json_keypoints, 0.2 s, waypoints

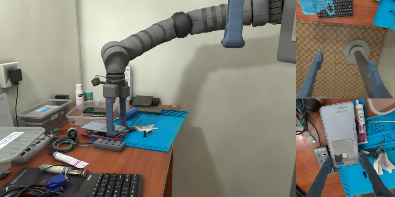R 639 -210 48, 0 0 -100, -50 -86 0, 74. L 415 142 353, 0 0 -100, -40 -92 0, 124. Camera 642 593 359, -14 -96 -25, -99 14 0
{"right": {"points": [639.4, -209.6, 167.6, 662.8, -169.1, 47.6, 615.8, -250.0, 47.6]}, "left": {"points": [415.0, 142.0, 473.2, 385.9, 75.9, 353.3, 443.9, 207.7, 353.1]}}

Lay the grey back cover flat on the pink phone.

{"right": {"points": [637.9, -212.5, 152.6, 659.6, -173.7, 32.6, 616.2, -251.1, 32.6]}, "left": {"points": [415.2, 141.9, 473.2, 386.1, 75.9, 353.3, 444.1, 207.7, 353.1]}}
